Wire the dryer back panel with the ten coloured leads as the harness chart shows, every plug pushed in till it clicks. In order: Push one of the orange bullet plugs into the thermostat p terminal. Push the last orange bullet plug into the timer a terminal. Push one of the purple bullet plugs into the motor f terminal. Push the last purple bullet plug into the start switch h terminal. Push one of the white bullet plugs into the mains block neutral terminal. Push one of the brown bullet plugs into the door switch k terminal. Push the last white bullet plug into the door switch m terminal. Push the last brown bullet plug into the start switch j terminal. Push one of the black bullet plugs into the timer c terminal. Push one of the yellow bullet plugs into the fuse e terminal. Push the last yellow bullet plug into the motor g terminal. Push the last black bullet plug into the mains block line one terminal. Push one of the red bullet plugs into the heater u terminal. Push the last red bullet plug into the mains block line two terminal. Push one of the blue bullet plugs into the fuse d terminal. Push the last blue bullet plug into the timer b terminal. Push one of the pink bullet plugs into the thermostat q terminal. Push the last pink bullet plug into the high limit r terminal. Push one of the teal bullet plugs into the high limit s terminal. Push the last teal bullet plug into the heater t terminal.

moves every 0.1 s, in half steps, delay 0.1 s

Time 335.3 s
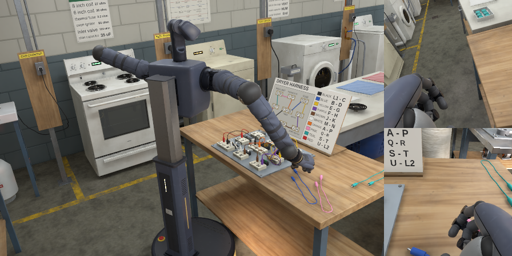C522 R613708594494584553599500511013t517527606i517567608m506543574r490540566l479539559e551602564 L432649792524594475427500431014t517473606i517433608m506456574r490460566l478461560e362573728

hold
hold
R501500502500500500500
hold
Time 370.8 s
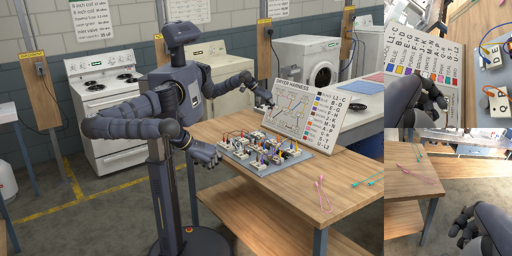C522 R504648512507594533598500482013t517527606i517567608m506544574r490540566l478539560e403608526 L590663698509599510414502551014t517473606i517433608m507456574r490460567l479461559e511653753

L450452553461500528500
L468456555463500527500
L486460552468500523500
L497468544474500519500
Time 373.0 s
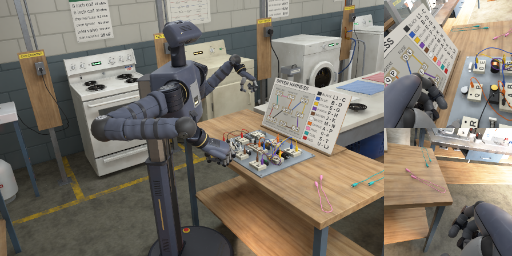C522 R518649517503594534600499493013t517527606i517567608m506544574r490540566l478539560e413608521 L571648726486594468409500541014t517473606i517433608m507456574r490460567l479461559e498654756

R501500502 L498500501 B500500566
B500500571
B501500575
B501500577
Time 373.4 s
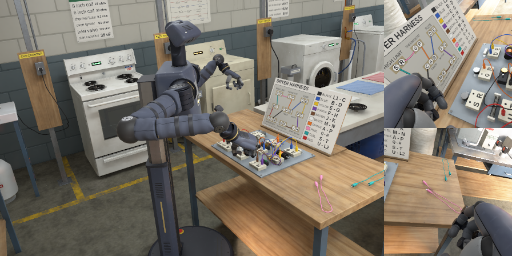C522 R546649532495594534599500516013t517527606i517567608m506544574r490540566l478539560e446608511 L548648748494594466402500518014t517473606i517433608m507456574r490460567l479461559e468655760

B500500579
B500500578
B500500576
B500500573
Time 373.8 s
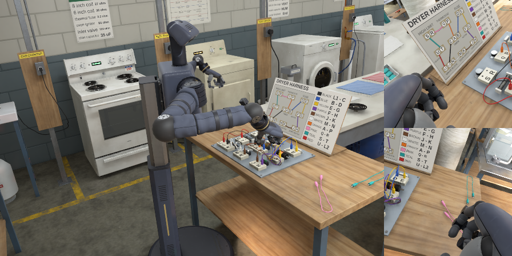C522 R570649554487594531592500539013t517527606i517567608m506544574r490540566l478539560e477608510 L520648764502594465400500495014t517473606i517433608m507456574r490460567l479461559e440655757

B500500569
B500500562
B500500554
B500500546
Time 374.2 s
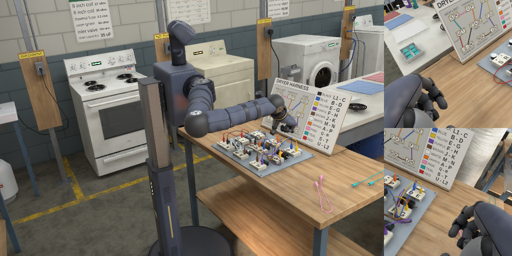C522 R584649576481594528583500556013t517527606i517567608m506544574r490540566l478539560e502608514 L496649772509594466403500476014t517473606i517433608m507456574r490460567l479461559e418655749

B500500537
L502500499 B500500527
R500500497 B500500516
R499500496 L503500500
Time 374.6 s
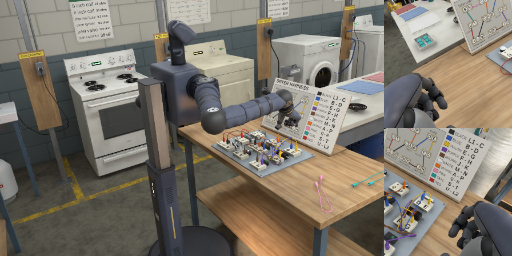C522 R590649586479594526577500563013t517527606i517567608m506544574r490540566l478539560e513608518 L484649774512594467406500467014t517473606i517433608m507456574r490460567l479461559e409655745

hold
hold
hold
L500500500
hold
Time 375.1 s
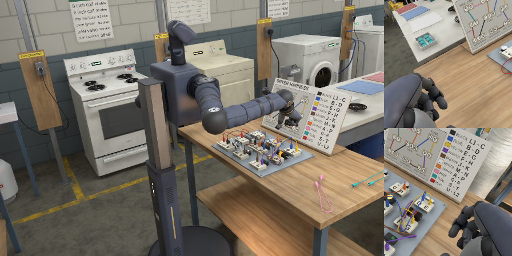C522 R590648586479594526578500563013t517527606i517567608m506544574r490540566l478539560e513608518 L484649774512594467406500467014t517473606i517433608m507456574r490460567l479461559e409654745

hold
R513514483505508504500
R528528463510518507500
R544544441518528512500
R555558429522536514500
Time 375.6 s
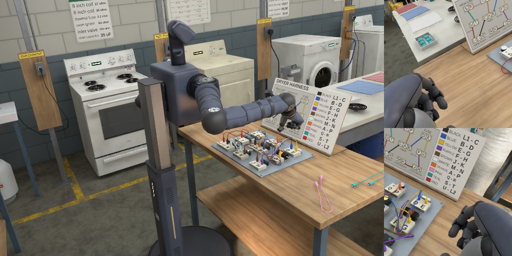C522 R594652581478592534583499556013t517527606i517567608m506544574r490540566l478539560e513609518 L484649774512594467406500467014t517473606i517433608m507456574r490460567l479461559e409654745

R561568431520540510500
R565572446516544506500e517522503
R566576472510546503500
R564576496500548500500
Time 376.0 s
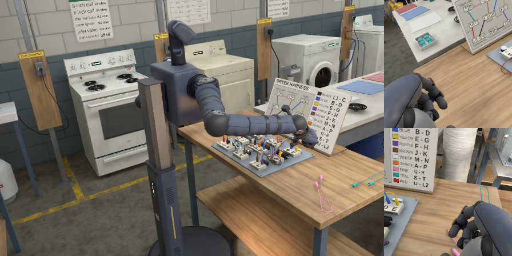C522 R608667568485584553596500527013t517527606i517567608m506544574r490540566l478539560e517612518 L484648774512594467406500467014t517473606i517433608m507456574r490460567l479461559e409654745

R556568509494544499500
R547558513494536499500
R544552513493532497500
R533540511494526499500e563464516
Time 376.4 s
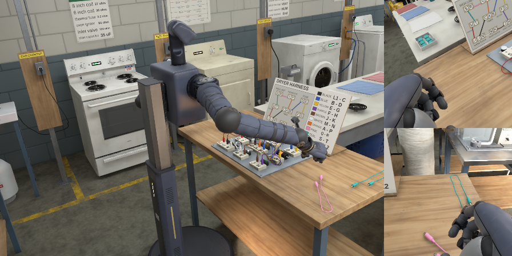C522 R620682569501585552600501497013t517527606i517567608m506544574r490540566l478539560e530605520 L484649774512594467406500467014t517473606i517433608m507456574r490460567l479461559e409654745

R521532515497516500500e545486512
R518526512497514500500
R517524507497514500500
R519524506499514498500
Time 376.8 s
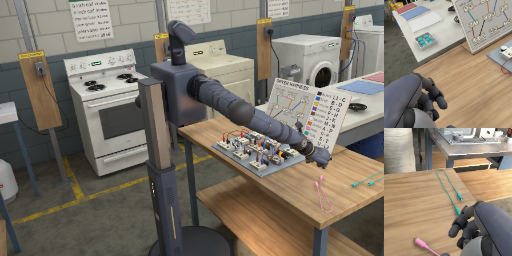C522 R625689572508586550599500484013t517527606i517567608m506544574r490540566l478539560e537605522 L484649774512594467406500467014t517473606i517433608m507456574r490460567l479461559e409654745

R520526508498514501500
R519526509498514501500e523522511
R515530507497514500500e527516513
R511534509499512498500e533506515
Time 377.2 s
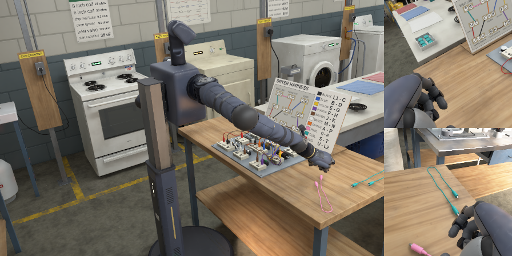C522 R629695573512587548597501474013t517527606i517567608m506544574r490540566l478539560e542610524 L484649774512594467406500467014t517473606i517433608m507456574r490460567l479461559e409654745

R510534507500512500500e544492520
R510536507500512500500
R510540510500510500500
R508544514502508499500
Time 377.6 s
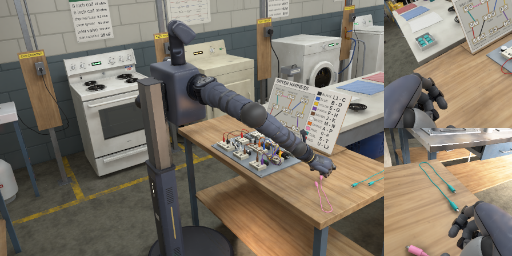C522 R632703575516587546594500466013t517527606i517567608m506544574r490540566l478539560e553607530 L484649774512594467406500467014t517473606i517433608m507456574r490460567l479461559e409654745

R503534510
hold
R500502500
hold
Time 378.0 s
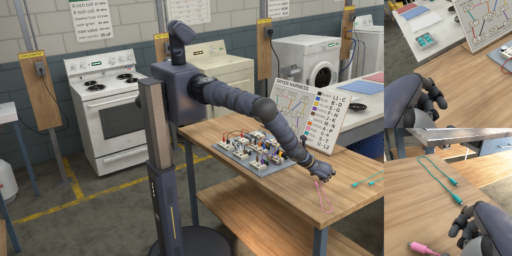C522 R633709576518587546593500464013t517527606i517567608m506544574r490540566l478539560e559607534 L485649774512594467406500467014t517473606i517433608m507456574r490460567l479461559e409654745

hold
hold
hold
hold
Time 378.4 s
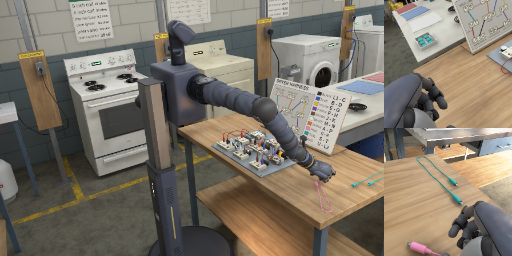C522 R633709576518587546593500464013t517527606i517567608m506544574r490540566l478539560e559607534 L484649774512594467406500467014t517473606i517433608m507456574r490460567l479461559e409654745

R500498500
hold
hold
R509516523e521508519
